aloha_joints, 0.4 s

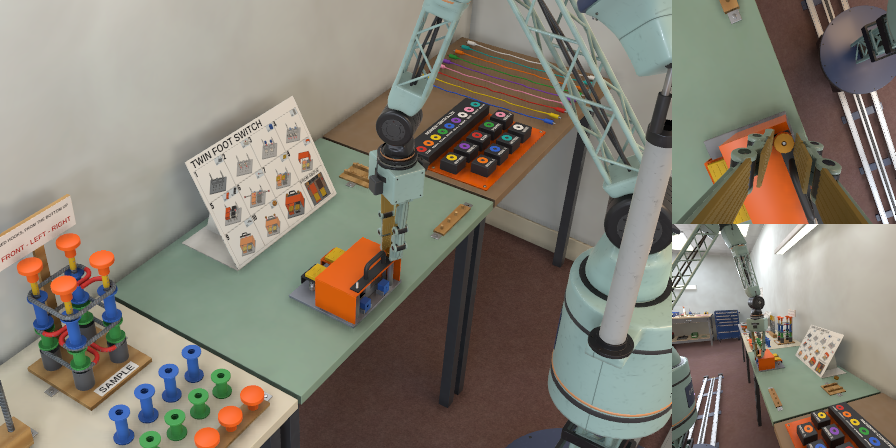R joints -15 29 135 0 16 134, 539 139 129, 0 0 -100, -87 49 0, 32. Torso joints 154. Base. Camera -326 1623 1443, 46 -66 -59, -82 -57 1
[-0.267, 0.509, 2.357, 0.002, 0.275, 2.343, 0.18, 0.154, 0.000, 0.000, 0.000]

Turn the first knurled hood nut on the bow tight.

[-0.242, 0.506, 2.365, 0.007, 0.269, 1.816, 0.24, 0.154, 0.000, 0.000, 0.000]
